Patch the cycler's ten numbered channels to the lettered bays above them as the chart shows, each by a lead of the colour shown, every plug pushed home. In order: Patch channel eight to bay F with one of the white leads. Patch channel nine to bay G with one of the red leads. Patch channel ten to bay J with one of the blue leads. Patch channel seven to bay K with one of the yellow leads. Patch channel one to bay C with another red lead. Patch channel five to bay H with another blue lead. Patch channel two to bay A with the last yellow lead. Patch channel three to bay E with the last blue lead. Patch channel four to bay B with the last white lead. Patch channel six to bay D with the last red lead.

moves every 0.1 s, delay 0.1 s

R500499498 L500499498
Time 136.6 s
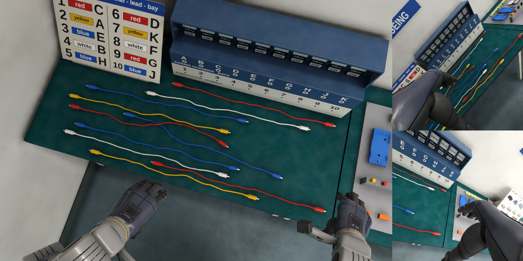C574 R580720256500600500556500583096t515488623i521606624m504606625r487607622l472604602e550727186 L468706260500600500444500417096t515512623i521394624m504394625r487393622l472396602e407716231

Lm500502500
Li498500500m500519499r500511501l500502501
Li496500500m500544485r500542494l502524507
Li495500500m501556462r502564467l506554496
Lm502542456r503552448l507562468
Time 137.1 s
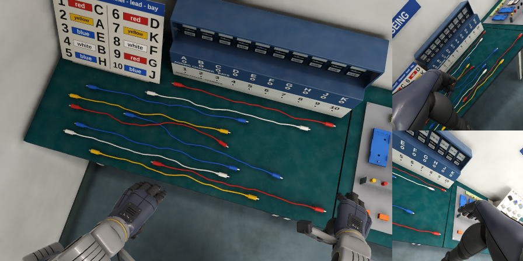C574 R580719256500600500556500583096t515488623i521606624m504606625r487607622l472604602e550727186 L468706260500600500444500417087t515512623i518395624m504426618r487421621l473410608e407716231

Li498500500m502519468r502525453l504539454
Ll502512462
Lm501502493
Lm500500495r500499497
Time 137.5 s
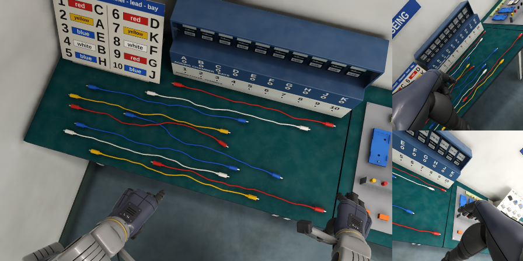C574 R580719256500600500556500583096t515488623i521606624m504606625r487607622l472604602e550727187 L468706260500600500444500417072t515512623i516395624m506456579r490460568l478461563e407716231

Rm500498500 Lr500500498l500500498
Ri498500500m500481499r500489501l500498501 Lr500500499
Ri496500500m500456485r500458494l502476507
Ri495500500m502444462r502436467l506446496
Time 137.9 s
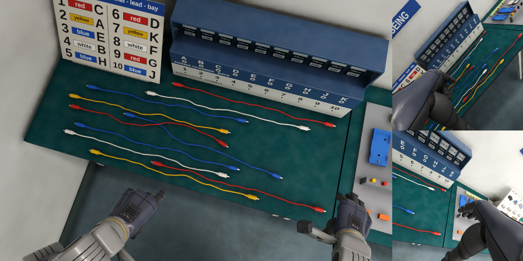C574 R580719256500600500556500583096t515488623i520606624m504595625r487600622l472603603e550727187 L468706260500600500444500417072t515512623i516395624m506456574r490460566l478461560e407716231

Rm502457456r503448447l507438468
Ri498500500m502481468r502475456l504461454
Rl502488462
Rm500499494
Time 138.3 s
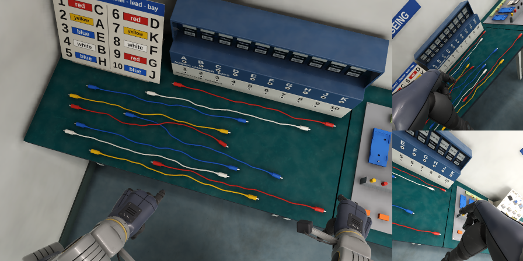C574 R580719256500600500556500583071t515488623i516604624m506544580r490540572l478538570e550727186 L468706260500600500444500417072t515512623i516395624m506456574r490460566l478461560e407716231

Rm500500495r500501495l501500494
Rl500500498
L500501499500499500500
L499503499499498500500
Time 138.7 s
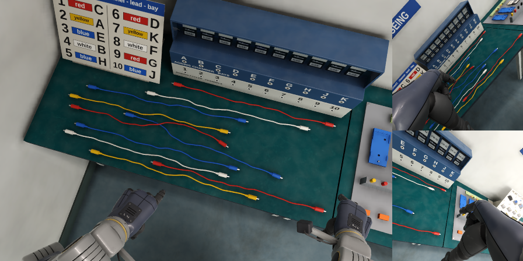C574 R580719256500600500556500583072t515488623i516605624m506544575r490540567l479539560e550727186 L468706260500600500444500417072t515512623i516395624m506456574r490460566l478461560e407716231

L497505499498498499500
L496508500498497499500
L495511500497495499500
L494513499496494498500
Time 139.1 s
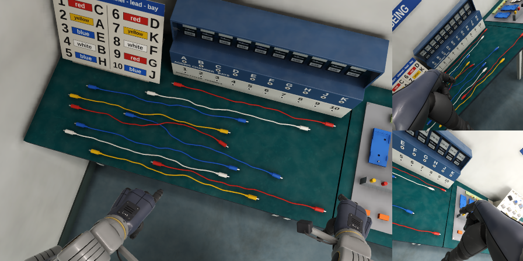C574 R580719256500600500556500583072t515488623i516605624m506544574r490540567l478539560e550727187 L467710261501600496447498415072t515512623i516395624m506456574r490460566l478461560e407718229

L493515499496493498500e497511485
L492517499495492498500e497512484
L491519498495492498500e499514482
L491522497494491497500e500517480
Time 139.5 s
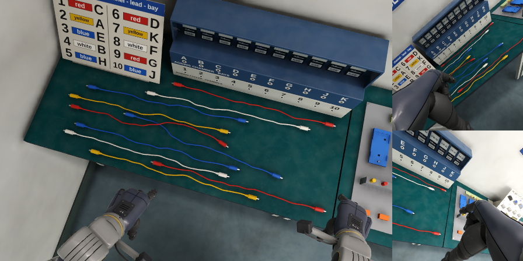C574 R580719256500600500556500583072t515488623i516605624m506544574r490540567l478539560e550727186 L464717261505599489457492410072t515512623i516395624m506456574r490460566l478461560e406723222

L492524496494490497500e502518478
L492526495493489496500e504518476
L493527494493489496500e506519474
L494528493493489495500e509519474
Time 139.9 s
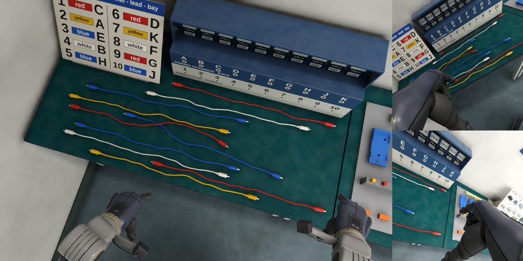C574 R580719256500600500556500583072t515488623i516605624m506544574r490540567l478539560e550727187 L460728259513597480471485406072t515512623i516395624m506456574r490460566l478461560e407731212

L497528492493488495500e511520473
L499529491493488495500e514520473
L501528490493488494500e517520472
R501500499 L504528490493487493500e521520472
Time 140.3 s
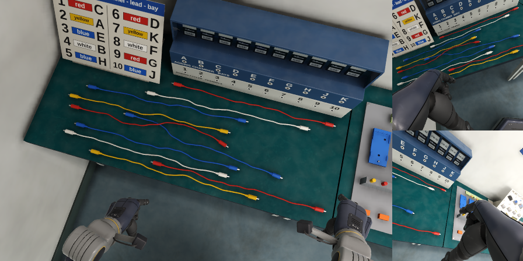C574 R580719256500600500556500583072t515488623i516605624m506544574r490540567l478539560e550727186 L459741256525593473486475404072t515512623i516395624m506456574r490460566l478461560e411740200

L508526491494487493500e525520474
L512524492495487492500e529519476
L515521493496488492500e532517477
L519518495496488491500e536515480
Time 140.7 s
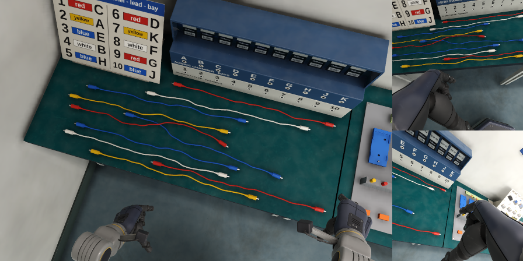C574 R580720256500600500556500583072t515488623i516605624m506544574r490540567l478539560e550727187 L464753252542586471502467406072t515512623i516395624m506456574r490460566l478461560e422749187

L523514497497488491500e539514484
L526511500498490491500
L530507501499494492500
L531505500499498494500e533505497
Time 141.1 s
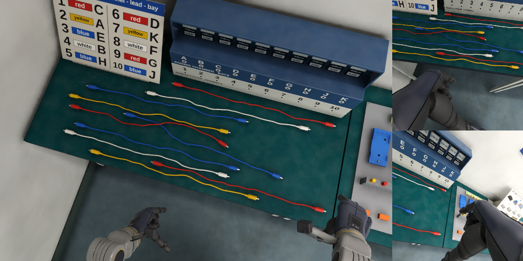C574 R580720256500600500556500583072t515488623i516605624m506544574r490540567l478539560e550727187 L475758252557578475512462408072t515512623i516394624m506456574r490460566l478461560e439756180

L531502500500501496500e529503500
L532499501502503497500e527503503
L532495503503504498500e526502506
L531491507505504498500e525501510
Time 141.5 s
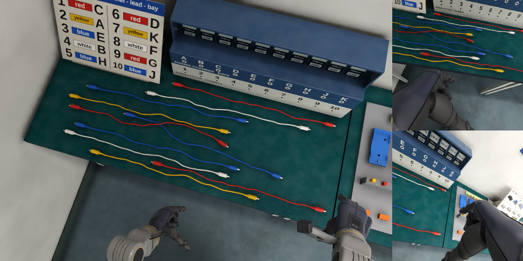C574 R580720256500600500556500583072t515488623i516605624m506544574r490540567l478539560e550727187 L489759253562574474508462408072t515512623i516395624m506456574r490460566l478461560e452757179

L531486510506504498500e524500513
L528482512508503499500e523500516
L526478514510503500500e520499518
L524475516511503501500e518497521
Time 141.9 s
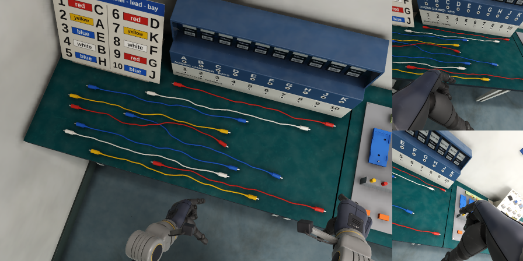C574 R580720256500600500556500583072t515488623i516605624m506544574r490540567l478539560e550727187 L503752258562575478502471404072t515512623i516395624m506456574r490460566l478461560e463757184

L521473518512503502500e515496524
L519473517512504503500e511496525
L517475513512505505500e507496524
L516479509512506507500e503496521
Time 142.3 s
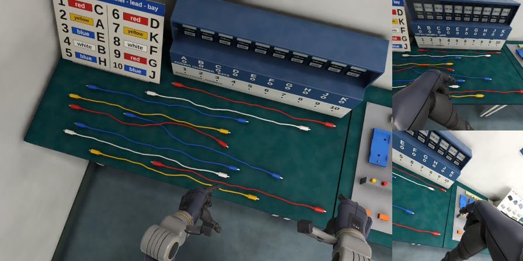C574 R580720256500600500556500583072t515488623i516605624m506544574r490540567l478539560e550727187 L512741266558581489497488401072t515512623i516394624m506456574r490460566l478461560e470756194

L515484506512508509500e499496519
L514487504511508511500e496496519
L512489503511508511500e495496519
L511490502511508511500e494496518
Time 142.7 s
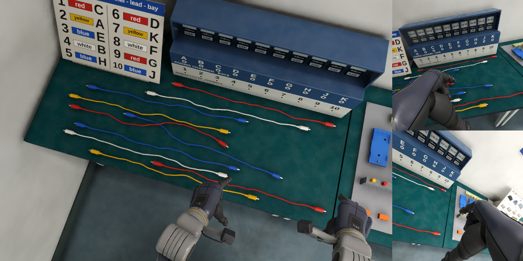C574 R580720256500600500556500583072t515488623i516605624m506544574r490540567l478539560e550727186 L518735269545589498486505401072t515512623i516394624m506456574r490460566l478461560e470754203

L509491502511507512500e492496518
L507493503512506513500e491495518
L505495503511506514500e490495518
L503496503511506514500e489494518
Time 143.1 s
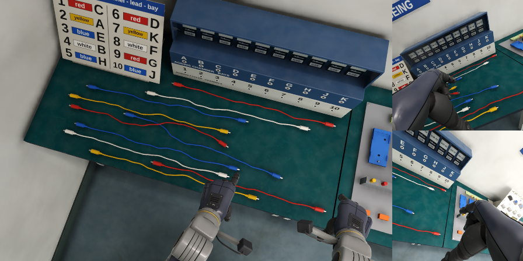C574 R580720256500600500556500583072t515488623i516605624m506544574r490540567l478539560e550727186 L520732272527596510473518405072t515512623i516394624m506456574r490460566l478461560e467752211

L502497503511506515500e487494517
L501500503510505515500e487493516
L499501503509505515500e486493515
L497502502509505515500e485493514
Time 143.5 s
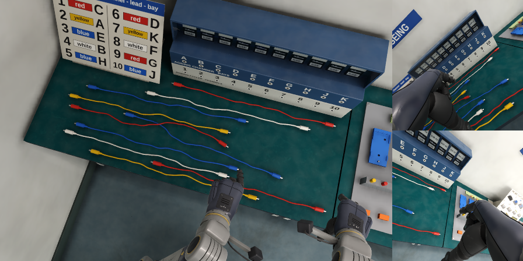C574 R580720256500600500556500583072t515488623i516605624m506544574r490540567l478539560e550727187 L520732274507597525460525412072t515512623i516395624m506456574r490460566l478461560e462750219

L496504502509504515500e485493513
L495505503508504515500e485493512
L493506502508504515500e485493511
L492507502507503514500e484493510
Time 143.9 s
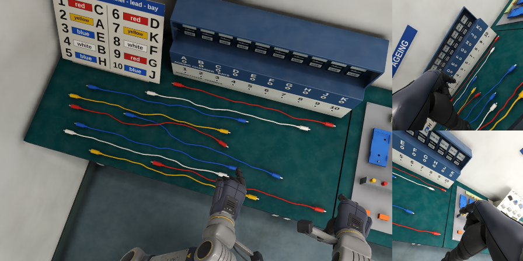C574 R580720256500600500556500583072t515488623i516605624m506544574r490540567l478539560e550727186 L518733276487592538449527418072t515512623i516394624m506456574r490460566l478461560e456747224

L492508502506503514500e485492509
L491508502506503514500e485492508
L490509501506503514500e486493507
L490509501505503513500e486493507
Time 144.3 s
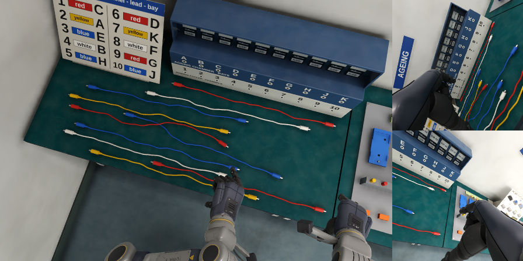C574 R580720256500600500556500583072t515488623i516605624m506544574r490540567l478539560e550727186 L513737278471583548440523424072t515512623i516394624m506456574r490460566l478461560e449744228

L490509501504502512500e487493506
L490509500504502512500e488493505
L490508500503502512500e489493504
L490508500503502510500e490494503
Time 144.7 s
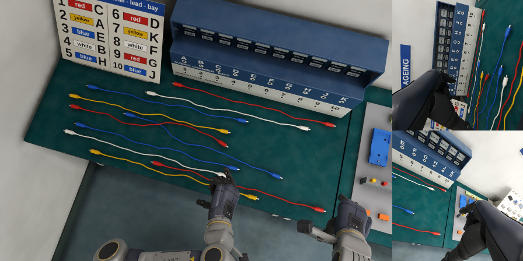C574 R580720256500600500556500583072t515488623i516605624m506544574r490540567l478539560e550727187 L508741279458572555433516427072t515512623i516395624m506456574r490460566l478461560e442741231

L490508500503501509500e490495503
L490507499502501509500e491495503
L492507499501501508500e492495502
L493506499502501507500e493496502
